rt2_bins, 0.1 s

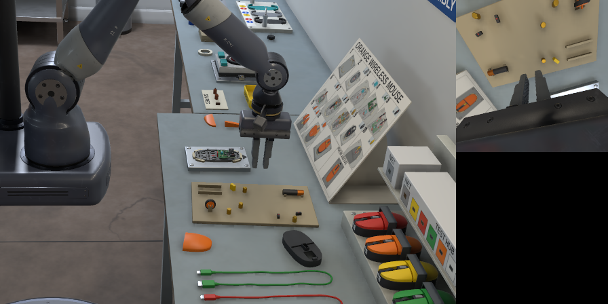R 517 -42 888, -1 0 -100, -100 7 1, 14. Base. Camera 176 -1511 1697, 16 87 -46, 99 -14 8

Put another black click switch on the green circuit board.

0 133 110 128 128 128 128 222 128 128 128
